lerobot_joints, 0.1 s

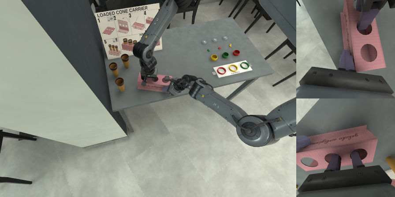R joints 57 12 -96 50 -67 -22 -123, 473 -156 51, -6 -16 -99, 95 -31 -1, 33. L joints 28 15 -90 78 3 -45 -121, 392 -69 35, 48 -31 -82, -54 -84 0, 0. Torso joints 687. Base. Camera 560 344 833, -6 -42 -91, -99 17 -1
{"right_j1.pos": 56.6, "right_j2.pos": 11.8, "right_j3.pos": -96.3, "right_j4.pos": 50.4, "right_j5.pos": -67.5, "right_j6.pos": -21.7, "right_j7.pos": -122.9, "right_grip.pos": 36, "left_j1.pos": 28.1, "left_j2.pos": 14.9, "left_j3.pos": -89.8, "left_j4.pos": 77.8, "left_j5.pos": 2.6, "left_j6.pos": -44.8, "left_j7.pos": -120.6, "left_grip.pos": 0, "t1.pos": 686.8, "forward.pos": 0.0, "left.pos": 0.0, "turn_left.pos": 0.0}

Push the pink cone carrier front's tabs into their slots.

{"right_j1.pos": 56.4, "right_j2.pos": 11.8, "right_j3.pos": -96.3, "right_j4.pos": 50.4, "right_j5.pos": -67.0, "right_j6.pos": -22.0, "right_j7.pos": -122.5, "right_grip.pos": 0, "left_j1.pos": 28.2, "left_j2.pos": 14.7, "left_j3.pos": -89.7, "left_j4.pos": 77.9, "left_j5.pos": 2.5, "left_j6.pos": -44.6, "left_j7.pos": -120.6, "left_grip.pos": 0, "t1.pos": 686.7, "forward.pos": 0.0, "left.pos": 0.0, "turn_left.pos": 0.0}
